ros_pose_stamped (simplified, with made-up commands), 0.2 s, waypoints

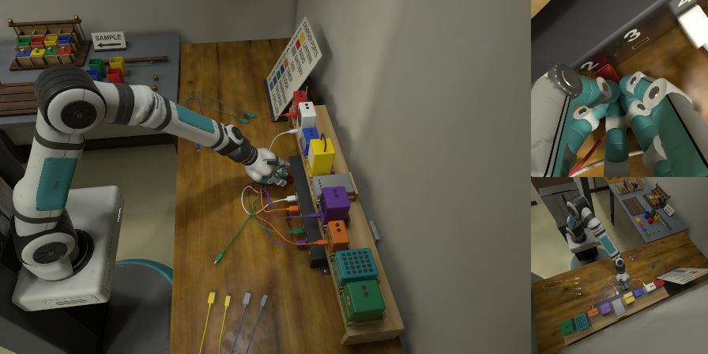R 652 224 23, 63 1 -78, -78 -1 -63, 2, tips 0 -13 142, 13 -5 150, 7 3 150, -6 3 150, -13 -4 149. Base. Camera 508 -465 906, 8 62 -78, 99 -12 1
pose: {position: {x: 0.6519, y: 0.2237, z: 0.0229}, orientation: {x: -0.671, y: 0.663, z: -0.234, w: 0.236}}
gripper: {position: 0.0021}
thumb: {thumb_x: 0.0000, thumb_y: -0.0130, thumb_z: 0.1419}
index: {index_x: 0.0133, index_y: -0.0045, index_z: 0.1500}
middle: {middle_x: 0.0068, middle_y: 0.0026, middle_z: 0.1501}
ring: {ring_x: -0.0062, ring_y: 0.0026, ring_z: 0.1500}
little: {little_x: -0.0130, little_y: -0.0045, little_z: 0.1491}
base: {forward: 0.0000, left: 0.0000, turn_left: 0.000}

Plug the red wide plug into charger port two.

pose: {position: {x: 0.6588, y: 0.2238, z: 0.0235}, orientation: {x: -0.671, y: 0.662, z: -0.235, w: 0.237}}
gripper: {position: 0.0144}
thumb: {thumb_x: 0.0000, thumb_y: -0.0115, thumb_z: 0.1409}
index: {index_x: -0.0113, index_y: 0.0040, index_z: 0.1344}
middle: {middle_x: -0.0102, middle_y: -0.0135, middle_z: 0.1371}
ring: {ring_x: 0.0103, ring_y: -0.0141, ring_z: 0.1371}
little: {little_x: 0.0089, little_y: 0.0025, little_z: 0.1349}
